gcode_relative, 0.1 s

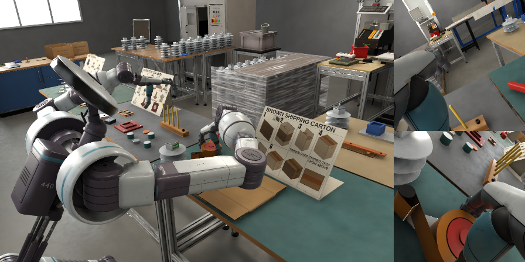R 793 126 42, 10 0 -99, -8 100 -1, 102, tips 23 -4 154, 34 121 156, 9 117 154. L 706 420 264, 28 -13 -95, -96 0 -28, 119, tips 21 45 130, 30 -159 130, 6 -160 131. Base. Camera -161 -989 796, 56 72 -41, 77 -63 -5

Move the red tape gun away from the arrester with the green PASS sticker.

T1 G91 G1 X2.5 Y-0.7 Z0.0 A0.1 B0.0 C-3.1 S87.2
